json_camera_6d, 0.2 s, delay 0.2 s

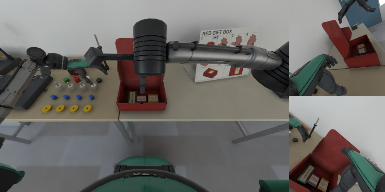R -7 -86 367, 1 40 92, -2 -92 40, 96, tips 15 -37 106, 21 129 107, 4 130 108, -13 131 104, -30 124 85. L -248 -98 516, 36 52 77, -82 58 -1, 80, tips 15 1 125, 21 -94 125, 4 -94 125, -12 -94 122, -28 -96 107. Base. Head 0 45. Camera 1275, 0 -60 -80
{"right": {"position": [-0.007, -0.086, 0.367], "rotation": [-1.000, 0.017, -0.002, -0.017, -0.918, 0.397], "gripper": 0.096, "thumb": [0.015, -0.037, 0.106], "index": [0.021, 0.129, 0.107], "middle": [0.004, 0.130, 0.108], "ring": [-0.013, 0.131, 0.104], "little": [-0.030, 0.124, 0.085]}, "left": {"position": [-0.248, -0.098, 0.516], "rotation": [0.454, 0.625, -0.635, -0.816, 0.578, -0.015], "gripper": 0.080, "thumb": [0.015, 0.001, 0.125], "index": [0.021, -0.094, 0.125], "middle": [0.004, -0.094, 0.125], "ring": [-0.012, -0.094, 0.122], "little": [-0.028, -0.096, 0.107]}, "base": [0.000, 0.000, 0.000], "head": [0.001, 0.785]}

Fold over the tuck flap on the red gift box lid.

{"right": {"position": [-0.054, -0.142, 0.334], "rotation": [-1.000, 0.010, 0.005, -0.008, -0.922, 0.386], "gripper": 0.096, "thumb": [0.015, -0.036, 0.107], "index": [0.021, 0.129, 0.107], "middle": [0.004, 0.130, 0.108], "ring": [-0.013, 0.131, 0.104], "little": [-0.031, 0.125, 0.083]}, "left": {"position": [-0.205, -0.110, 0.575], "rotation": [0.414, 0.699, -0.583, -0.818, 0.567, 0.100], "gripper": 0.080, "thumb": [0.015, 0.001, 0.125], "index": [0.021, -0.095, 0.125], "middle": [0.004, -0.094, 0.125], "ring": [-0.012, -0.095, 0.122], "little": [-0.028, -0.095, 0.107]}, "base": [0.000, 0.000, 0.000], "head": [0.001, 0.785]}
